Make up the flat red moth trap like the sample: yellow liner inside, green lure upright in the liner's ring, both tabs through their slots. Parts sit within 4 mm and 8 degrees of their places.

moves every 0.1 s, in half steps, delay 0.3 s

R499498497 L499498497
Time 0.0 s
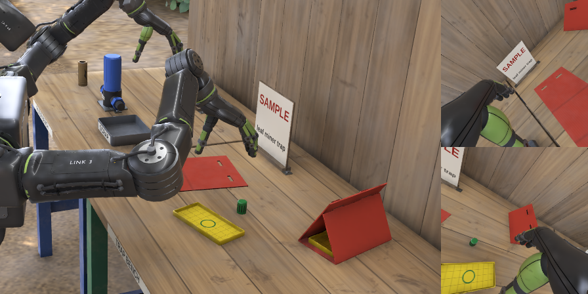C523 R513650599499600499598501522096t515488623i521606624m504606625r487607622l472604602e482628522 L465629700500600499402500478096t515512623i521394624m504394625r487393622l472396602e386629712

hold
R496500500504500502500
R494502504507500503500
R493504505510498507500e500506491
R491506509514498509500e499500488
R488508512519498511500e500506487 L497496496
R484508515523498516500e500512482
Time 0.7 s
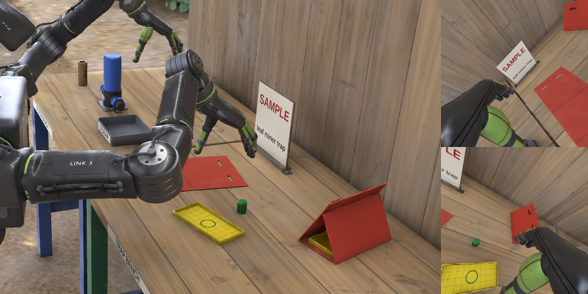C523 R513651600497600502598502522096t515488623i521606624m504606625r487607622l472604602e482629522 L465629700500600499402500478096t515512623i521394624m504394625r487393622l472396602e386629712

R482508518528498520500e500512482
R479506521531500524500e499514479
R473500523536502526500e498514477
R472496522541502531500e497520470
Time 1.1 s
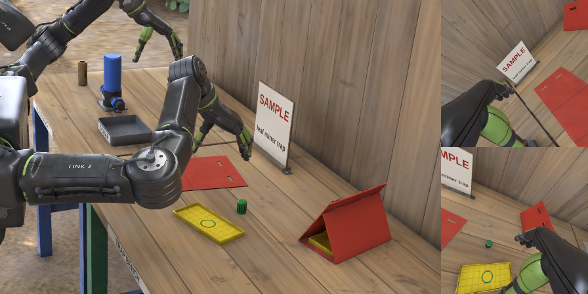C523 R510653604487598517597509524096t515488623i521606624m504606625r487607622l472604602e482630518 L465629700500600499402500478096t515512623i521394624m504394625r487393622l472396602e386629712

R472490522543504534500e496522467
R472480522548506539500e493518463
R471472519550510544500e492522465
R474460512552512549500e489524463
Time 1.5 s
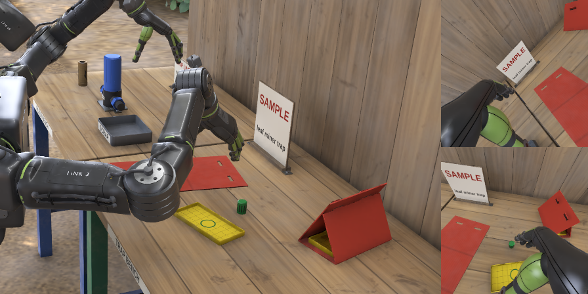C523 R504653610470587539594521527096t515488623i521606624m504606625r487607622l472604602e481634513 L465629700500600499402500478096t515512623i521394624m504394625r487393622l472396602e386629712

R481446507556514554500e489522459
R492438498559518557500e486520455
R503430488559522562500e483526456
R518422476561524567500e481524456 Le500500500
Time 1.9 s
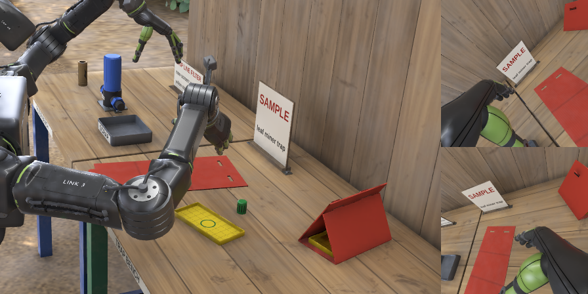C523 R497644616449548571584543532096t515488623i521606624m504606625r487607622l472604602e480638505 L465629700500600499402500478096t515512623i521394624m504394625r487393622l472396602e386629712

R533420463565524573500e481520457
R542428454564524580500e481524462
R544432455559520584500e483522470
R537450465553512588500e491522487
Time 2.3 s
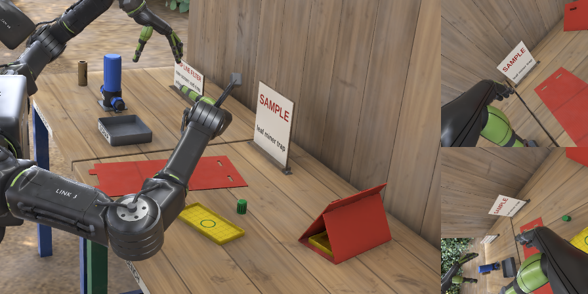C523 R500627614455486588564563543096t515488623i521606624m504606625r487607622l472604602e476643495 L465629700500600499402500478096t515512623i521394624m504394625r487393622l472396602e385628712

R526468484546500589500e496522498 L498498499
R514482502541490586500e503522512
R505490518536482586500e507524521
R499498524532478586500e509524527
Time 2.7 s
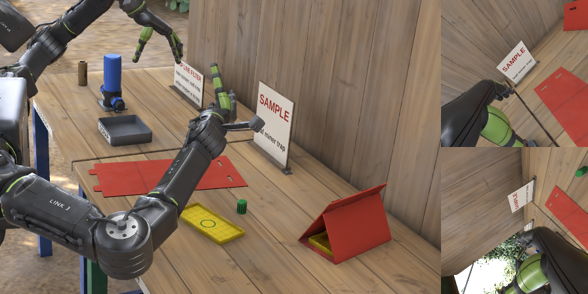C523 R510612606494434575526571565096t515488623i521606624m504606625r487607622l472604602e473647489 L465629699500600499402500478096t515512623i521394624m504394625r487393622l472396602e386629712

R499506526528476589500e509520527
R498514528527476591500e508522529
R498524532525476592500e508522529
R498528532521476590500
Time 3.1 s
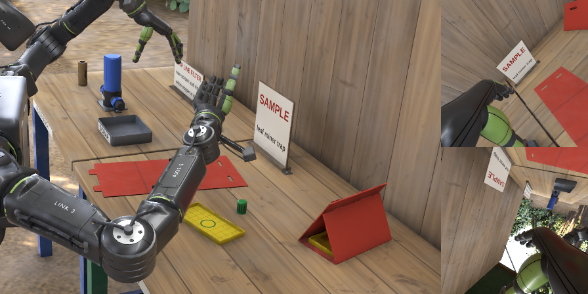C523 R513611609534426559474552581096t515488623i521606624m504606625r487607622l472604602e474652493 L465629700500600499402500478096t515512623i521394624m504394625r487393622l472396602e386629712

R499534530517476588500
R504538524513482584500
R518544509506494576500
R537550489493506565500e498504499
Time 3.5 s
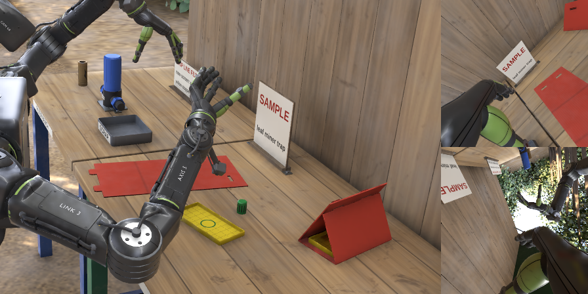C523 R514617616567453558438507578096t515488623i521606624m504606625r487607622l472604602e476656499 L465629700500600499402500478096t515512623i521394624m504394625r487393622l472396602e386629712

R554558466481516553500e495498487
R562568445468522544500e493492477
R557570428459522534500e492482470
R541566420457516530500e491478464
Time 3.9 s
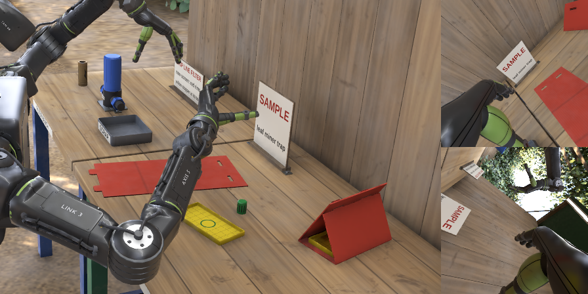C523 R521629618581492558442474577096t515488623i521606624m504606625r487607622l472604602e476659501 L465629700500600499402500478096t515512623i521394624m504394625r487393622l472396602e386629712

R522564417457508530500e488484465
R504556422457500528500e490482471
R488546428462492528500e491480473
R475534437466488530500e493480479
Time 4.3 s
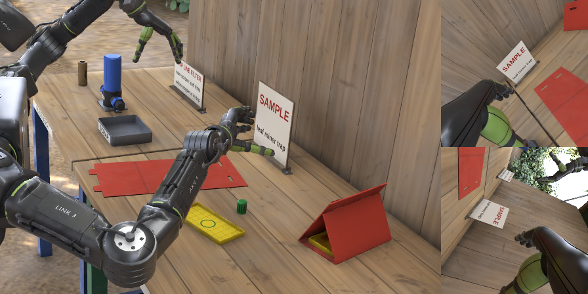C523 R532646602586530542460487591096t515488623i521606624m504606625r487607622l472604602e474656495 L465629700500600499402500478096t515512623i521394624m504394625r487393622l472396602e386629712

R468520447471486533500
R463506458476484531500
R459496465479482530500
R457488470482482529500
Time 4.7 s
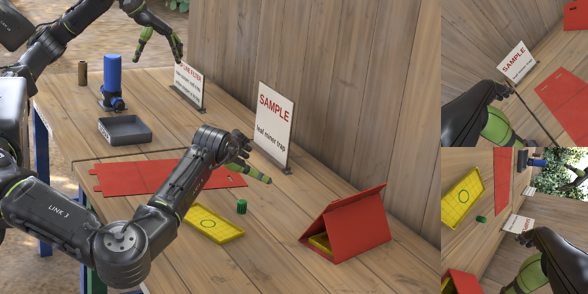C523 R529657587574557535455504589096t515488623i521606624m504606625r487607622l472604602e472652488 L465629700500600499402500478096t515512623i521394624m504394625r487393622l472396602e386629712

R459482476485484526500
R459478478489484523500
R461476479490484522500
R465476481489486519500
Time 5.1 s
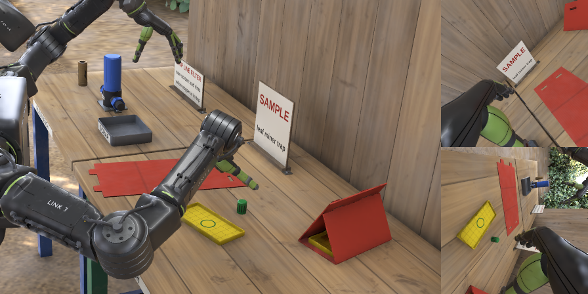C523 R520656580555577534442506581096t515488623i521606624m504606625r487607622l472604602e473647488 L465629700500600499402500478096t515512623i521394624m504394625r487393622l472396602e386629712

R468478483490486515500
R472478484494488513500
R477482484495490511500e502482501
R482484487496490509500
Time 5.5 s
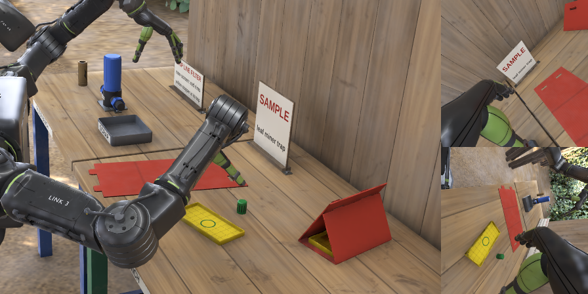C523 R512653576540585533434503575096t515488623i521606624m504606625r487607622l472604602e474643490 L465629700500600499402500478096t515512623i521394624m504394625r487393622l472396602e386629712

R486486489497492505500
R490492493498496504500
R494496495
hold
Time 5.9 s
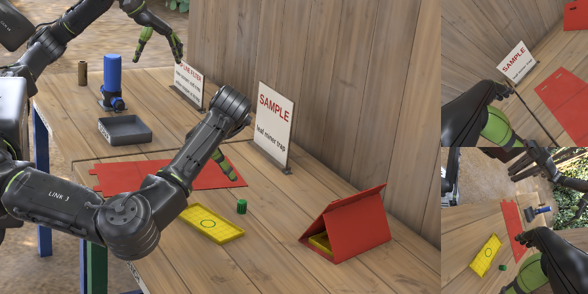C523 R506649573530590532427500568096t515488623i521606624m504606625r487607622l472604602e474640491 L465629700500600499402500478096t515512623i521394624m504394625r487393622l472396602e386629712

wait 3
R499498497
R497496496
hold
hold
R499498497
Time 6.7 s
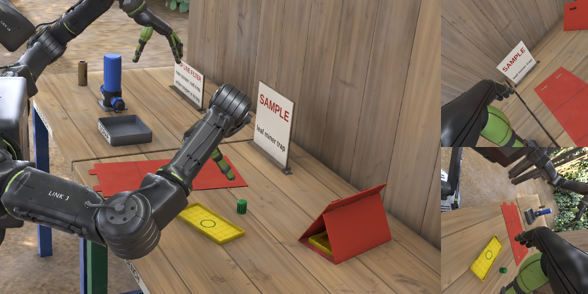C523 R506648572528591532426500567096t515488623i521606624m504606625r487607622l472604602e474639491 L465629700500600499402500478096t515512623i521394624m504394625r487393622l472396602e386629712

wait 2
Li499500500m500513500r500505501
Li497500500m500539491r500528499l501515506
Li495500500m501556468r501560478l505546502
Li495500500m502545454r502558452l507563477
Lm502521461r504532448l506546454
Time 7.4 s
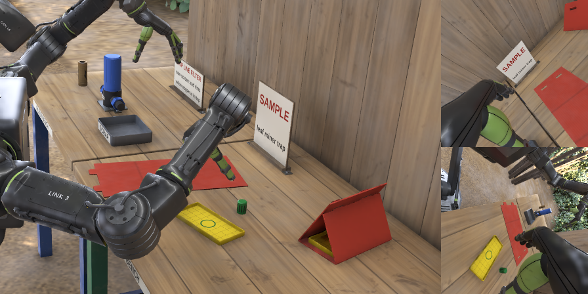C523 R505648572528591532426500567096t515488623i521606624m504606625r487607622l472604602e474639491 L465629700500600499402500478096t515512623i521394624m504397625r488394622l472396602e386629712

Lm501505480r502507468l503516460
Ll501501482
Lr500500498l500498495
Lr500500499l500499497
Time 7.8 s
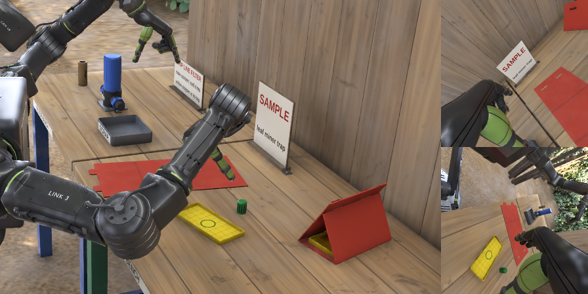C523 R505648572528591532426500567096t515488623i521606624m504606625r487607622l472604602e474639491 L465629700500600499402500478072t515512623i515395624m506455581r490460578l478461582e386629712

Ll500499497
Rm500498500
Ri498500500m500481499r500489501l500498501 Ll501501499
Ri496500500m500456485r500458494l502476507
Ri495500500m502445462r502437467l506446496
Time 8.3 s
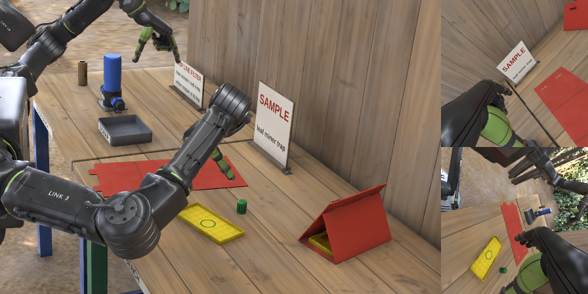C523 R505648572528591532426500567096t515488623i521606624m504606625r487607622l472604602e474639491 L465629700500600499402500478072t515512623i515395624m506456575r490460566l478460561e386629712

Rm502460457r503450448l507440468
Ri498500500m502483470l505462455
Rl501489465
Rm500499494l500500486
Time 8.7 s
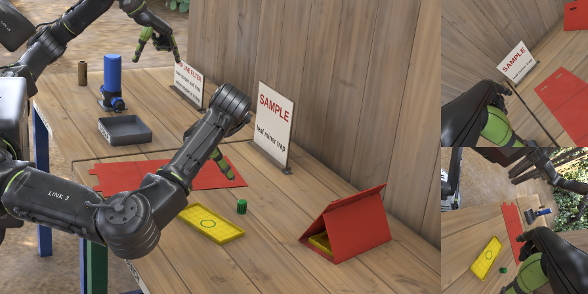C523 R505648572528591532426500567076t515488623i517605624m505552599r488549602l476561605e474639491 L465629700500600499402500478072t515512623i515395624m506456575r490460566l479461560e386629712

Rm500500495r500501495l500501494
hold
Rr500500498
Rr500500499 B499502498
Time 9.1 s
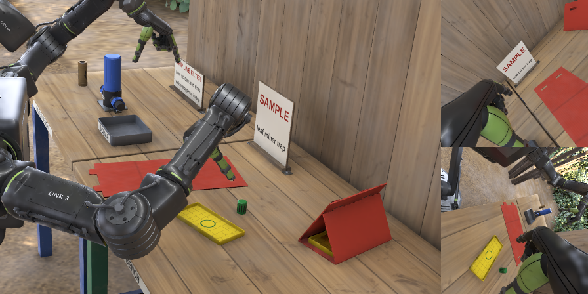C523 R505648572528591532426500567072t515488623i515606624m506543577r490539570l478538562e474639491 L465629700500600499402500478072t515512623i515395624m506456575r490460566l479461560e386629712

B494509491
B488519481
B483529470
B478537462
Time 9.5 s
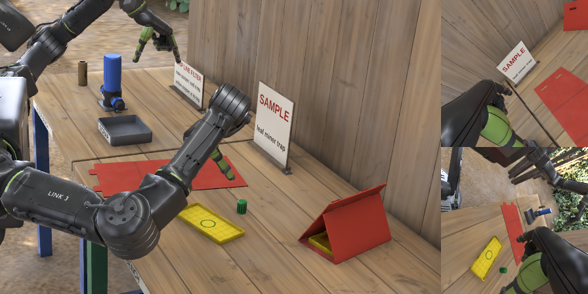C523 R505648572528591532426500568072t515488623i515606624m506543574r490540567l479539560e474639491 L465629699500600499402500479072t515512623i515395624m506456575r490460566l479461560e386629712

R496496505498500499500 B473545455
B470551449
R499498502 B469555445
B468557443
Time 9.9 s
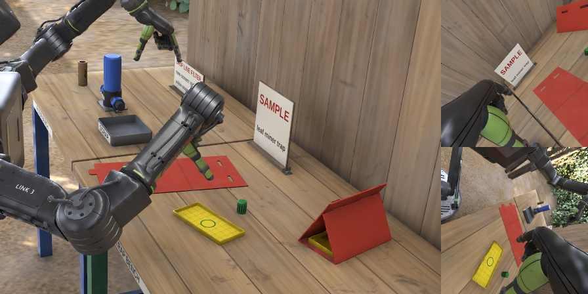C523 R493648571531590529433500574072t515488623i515606624m506543574r490540566l479539560e457639493 L466629702500600499401500488072t515512623i515395624m506456575r490460566l479461560e387629721

B468558442
B468556443
B470553447
B473547452
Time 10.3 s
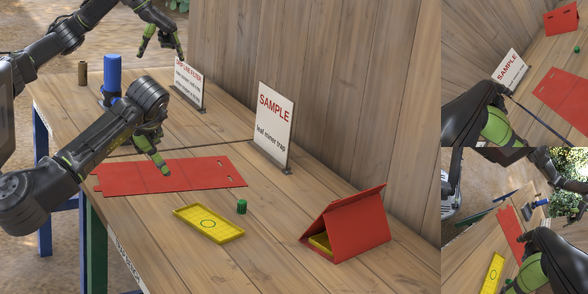C523 R475648573535591523445500583072t515488623i515606624m506543574r490540566l479539560e426639503 L467629707500600499400500503072t515512623i515395624m506456575r490460566l479461560e394629739

B476541458
B480533466
B486524476
B492514486
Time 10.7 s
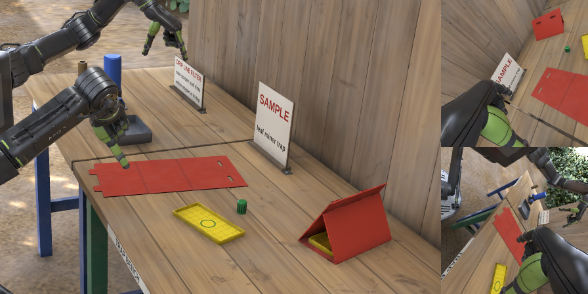C523 R456648579539591517459500591072t515488623i515606624m506543574r490540566l479539560e396639517 L470629713500600499402500519072t515512623i515395624m506456575r490460566l479461560e402629755

hold
hold
hold
hold
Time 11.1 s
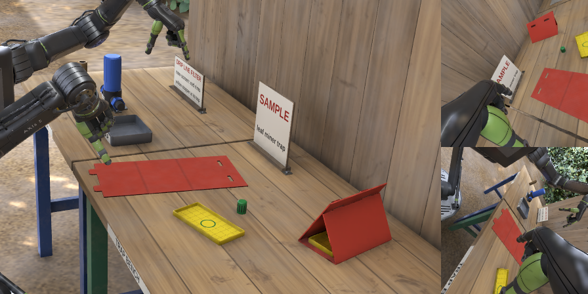C523 R447648583540591514466500594072t515488623i515606624m506543574r490540566l479539560e382639525 L471629715500600499404500527072t515512623i515395624m506456575r490460566l479461560e408629762

hold
hold
hold
hold
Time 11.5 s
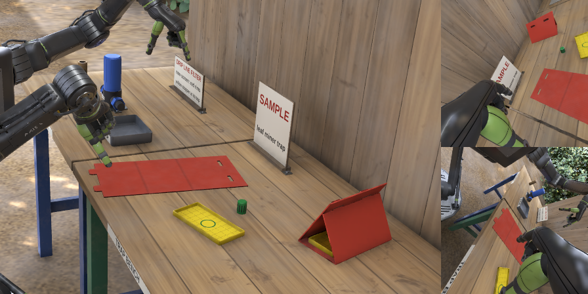C523 R448648582540591514466500594072t515488623i515606624m506543574r490540566l479539560e382639525 L472629714500600500404500527072t515512623i515395624m506456575r490460566l479461560e408629762

hold
hold
hold
hold
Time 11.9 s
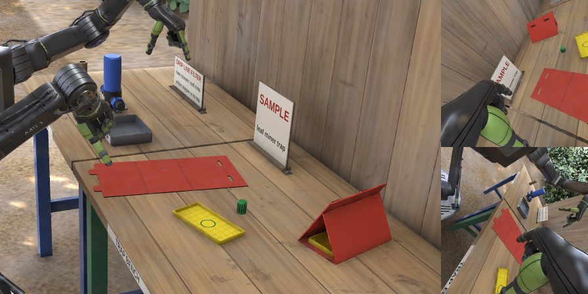C523 R448648582540591514466500594072t515488623i515606624m506543574r490540566l479539560e382639525 L472629714500600499404500527072t515512623i515395624m506456575r490460566l479461560e408629762

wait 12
R501506516t500508502i500493502 L507512495500496500500t500492502i500514502
R505516536t500505502i500495502 L519526487501492503500t500488501i500517498
R511528556t500522504i500478504m500500498r500500498l501501498 L533544483500488504500t500488501i500515496
R513536570t500504500i500495500m501500500r499500500l500501500 L544554479500486504500t500490498i501513484
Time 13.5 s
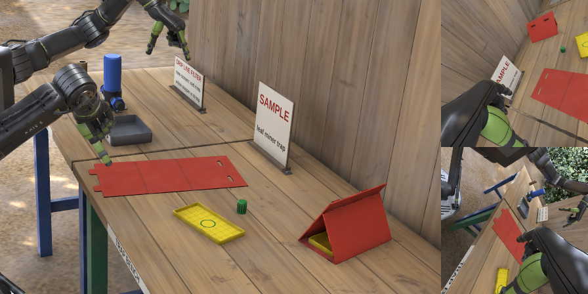C523 R448648583540591514466500594072t515488623i515605624m506543574r490540566l479539560e382639525 L472629714500600499403500526071t515512623i515395624m506456575r490460566l479461560e408629762

R513542579t500500499m500500501r500500501 L550562475499484506500t500491493i501511485
R514542582m500500501r500500501l500500501e531514528 L551566473499482506500t500488485i500503492
R515542583t500498499i499500500 L551568473500482504500t500489485i500501497
R515540585t500516501i500483501m500500498r500500498l501500498 L551566473500482504500t500496491
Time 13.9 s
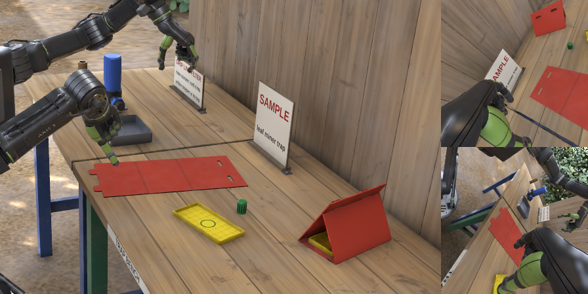C523 R450654594539591514466500594048t515503627i515589627m506544573r490540565l479539559e387642529 L479638711497600499402497519047t515498624i515416618m506456575r490460566l479461560e411630760

R515542585t500501500i500501500m500501500r500500499l501500500 L551568472501482507500t499499499i500501499
R515542583m500500501 L553566472501482507500t500495500i501506498m500500498r500499498l500499498
R514542582m500500501r500500501l500500501 L553568472500482504500t500497499i500501500m500500499r500500499l500500499
R514542582e534512550 L551566473500482504500t501493497i501505498m500500498r500500498l500500498e541510457
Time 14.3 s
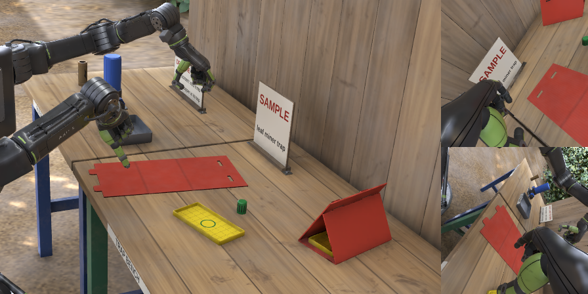C523 R454663612539591514466500594051t515501625i515590626m506544574r490540566l479539559e395645537 L490653706492600498400492505031t516485609i516422608m506456575r490460566l479461560e418633755

R515542585501502498500 L551566473502482505500t501501498i500497500m500500501r500500501l500500501e539510452
R515540583 L553564472500482504500l500500501e538516449
R514542582 L553568472500480504500e539520441
R514540582 L551566473500480504500
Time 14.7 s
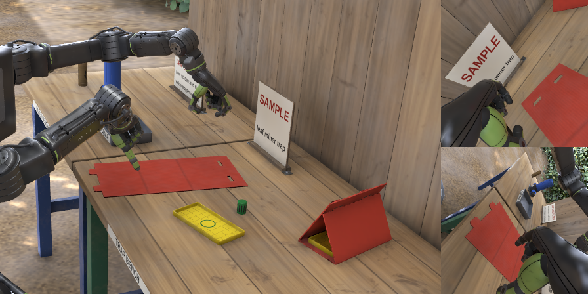C523 R458674633539591514466500594056t515498625i515596626m506544574r490540566l479539560e403649548 L504670699486599497402485490024t516480607i517426607m506456573r490460565l479461558e427636746

R512544577 L544566477502484505500
R512540568 L538558481501486503500
R506542543 L522550486501490503500
R500536518 L507536495500494500500
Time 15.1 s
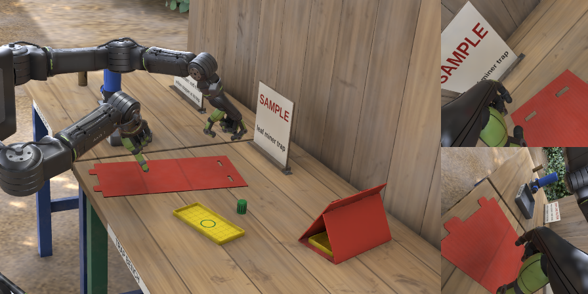C523 R461684651540591514467500594057t515498625i515596626m506544574r490540566l479539560e409652561 L515686694481598495405481476028t516483607i516423607m506456574r490460566l479461559e435639734

R497520501 L499518497
hold
hold
R498498499
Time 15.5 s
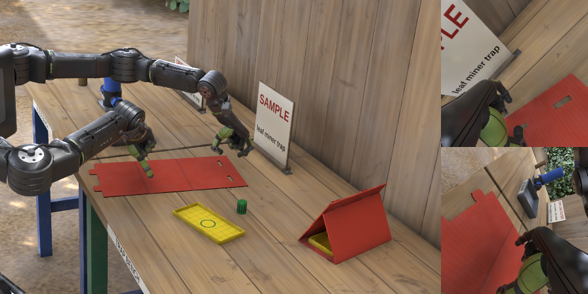C523 R462693659540591514467500594057t515498625i515596626m506544574r490540566l479539560e411656570 L520696692480598494407479470028t516483607i516423607m506456574r490460566l479461559e439644725

hold
hold
L496496498
L495494497
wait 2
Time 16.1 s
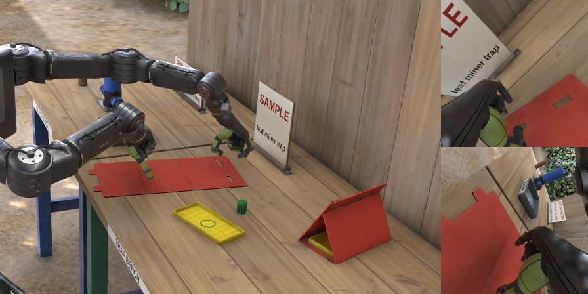C523 R463693659540590514467500594057t515498625i515596626m506544574r490540566l479539560e411657570 L520696692480598493407479470028t516483607i516423607m506456574r490460566l479461559e439644725

hold
R496502494 L495508502
R496506489 L492518503
R496510485 L492522503
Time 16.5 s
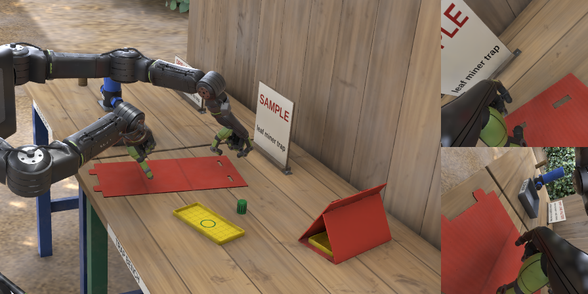C523 R462693659540590514467500594057t515498625i515596626m506544574r490540566l479539560e411657570 L520696692480598493407479470028t516483607i516423607m506456574r490460566l479461559e439644726

R494510486 L496520500
R494508486499500502500 L497516501
R496506489 L497512501
L498506499
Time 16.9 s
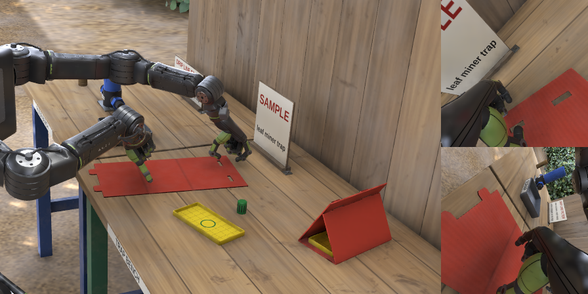C523 R462695657540590514467500594057t515498625i515596626m506544574r490540566l479539560e410658568 L519700692480598493407479470028t516483607i516423607m506456574r490460566l479461559e438646727

hold
hold
hold
Li499499501
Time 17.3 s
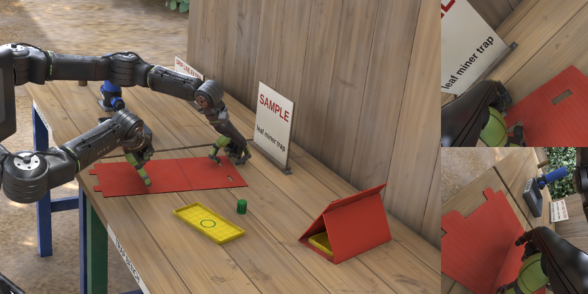C523 R462696656539591514467500594057t515498625i515596626m506544574r490540566l479539560e410659567 L519702692481598493407480470028t516483607i516423607m506456574r490460566l479461559e438647727

R498496499
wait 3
L487500498
L479500497i499499501
L470500492
R498500499 L463500489
L458500486e493494519
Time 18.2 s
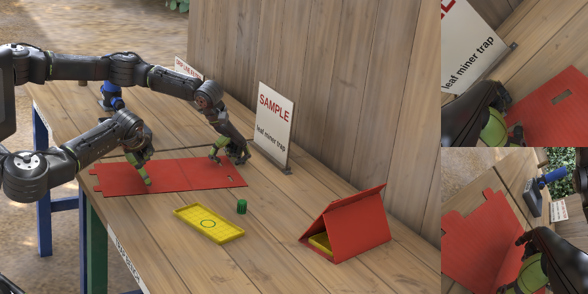C523 R462696656539591514467500594057t515498625i515596626m506544574r490540566l479539560e410659567 L518702692481598494407480470028t516483607i516422607m506456574r490460566l479461559e438647727

R496500498 L458500486
R496506498 L465500490
R498514499500498500500 L473502491i500501501
R498516499
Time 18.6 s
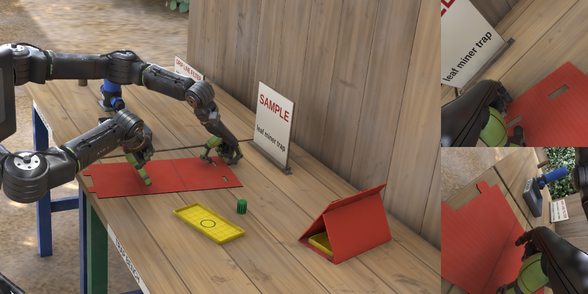C523 R462696656539591514467500594057t515498625i515596626m506544574r490540566l479539560e410659567 L513702691481598494407480470029t516483607i516422608m506456574r490460566l479461559e436647732

R498514499e498502499
R499512497 L495500497501500503500
R499512497
L496502498i500501500
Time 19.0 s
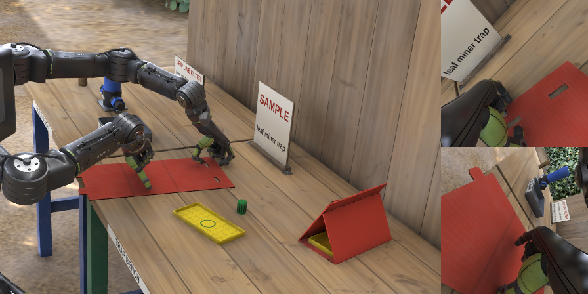C523 R462699656539591514466500594057t515498625i515596626m506544574r490540566l479539560e409661567 L507702689481598494407480470028t517483607i516422608m506456574r490460566l479461559e434647735

hold
Rt501499500 L496502498499500502500
hold
Li500502500
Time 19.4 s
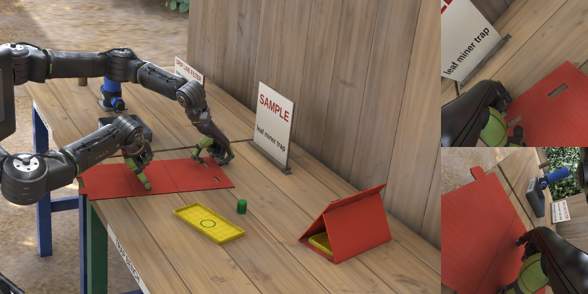C523 R461700656540591515466500594057t514498625i514596625m506544574r490540566l479539560e409660567 L507702689481598494407480470029t517483607i516422608m506456574r490460566l479461559e434647734

L491502496502498501500
Rt502500500i502500500 L487502494502494501500
L489500495499496502500i500503500
L491498496i500505500
L493494497i501506499
Rt502501500 L495488497i501507499
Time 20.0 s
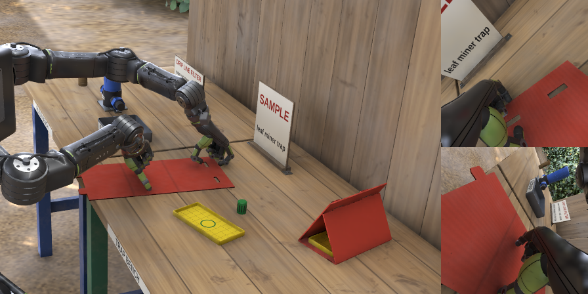C523 R462700656539591515466500594058t514497624i514596625m506544574r490540566l479539560e409660567 L506702688481598494408480467030t517483607i516420608m506456574r490460566l479461559e434647734

L495476497i501508499
L493466497i501509498
L489462495i501509498
Rt503501500 L488460492i501509498
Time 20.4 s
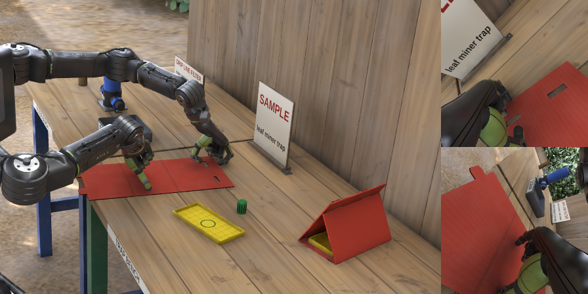C523 R462700656539591515466499594058t514497624i515596625m506544574r490540566l479539560e409660567 L506701688480598493408479467030t516483607i515419608m506456574r490460566l479461559e434646735

L486458491i501510498
L486466491
L498494495i501510497
L510524498
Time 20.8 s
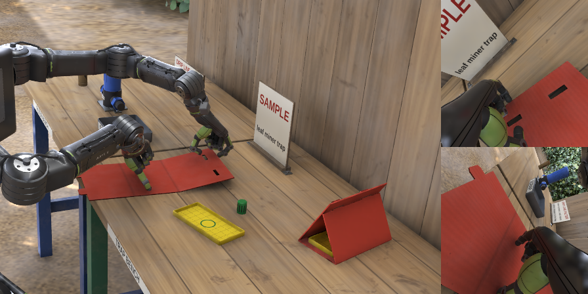C523 R462700656539591515466499594058t515497624i515596625m506544574r490540566l479539560e409661567 L505695688480598493408479467030t516483607i516420608m506456574r490460566l479461559e434644735

Rt502502501 L515548501
Ri500499501 L513556500
L506544501
L502526501i500499501
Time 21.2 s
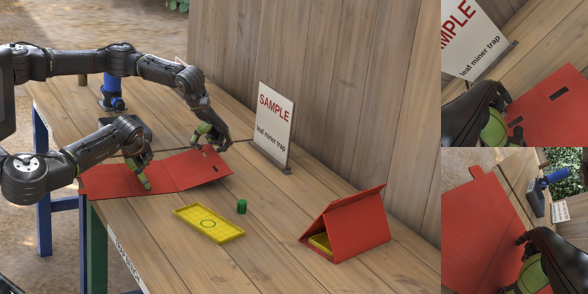C523 R462700656539591515466499594058t515497624i515596625m506544574r490540566l479539560e409661567 L505691688480598493408479467028t516483607i516423607m506456574r490460566l479461559e434644735

Ri501498500 L493508497i499494502e498496504
Rt501504501i500497501 L485498495i499493502
Rt501509501i501493501m500500498r500501498l500500498 L487492496i499494502
Rt501514501i501488502m500500497r500500497 L492486498i499496501
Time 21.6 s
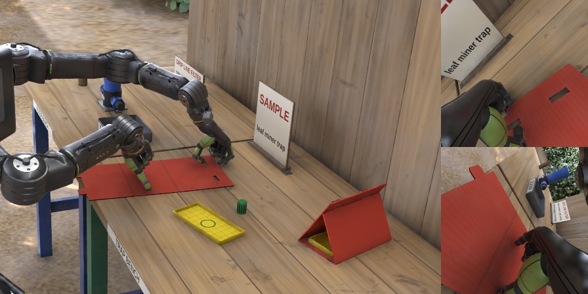C523 R461700656539591515466500594058t515498624i515597626m506544574r490540566l479539560e409660567 L507702689480598493408479467025t516483607i517430606m506456574r490460566l479461559e435648733

Rt501518501i501484502m500500497r500500497l501500497 L495468497
Rt502515501m500500497r500500497 L493450497i500500499
Rt502508501i501490501m500500497r500500497l501501498 L486438493i500501500
Rt503500500i502496500m500500497r500500497l500500498 L480432490
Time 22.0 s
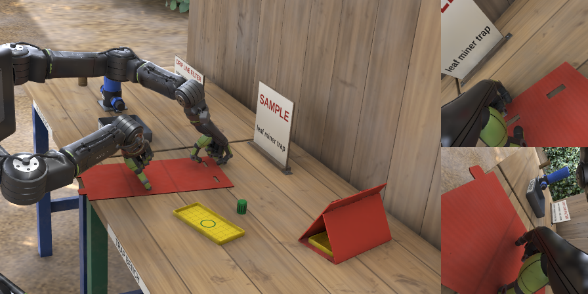C523 R461700656539591515466500594054t513501625i515596626m506544573r490540564l479539558e409660567 L505701688480598493408479467029t516483607i516422608m506456574r490460566l479461559e434646735

Rt503497500i502499500m500500497r500500497l500500498 L473432491500506500500i500501500
Rt503495500i502501500m500500497l500500498 L466432492501512503500
Rt503494500i501501500r500501499l500501499 L456434490501522503500
Rt503493499i501502499m500500501 L451438487500530504500
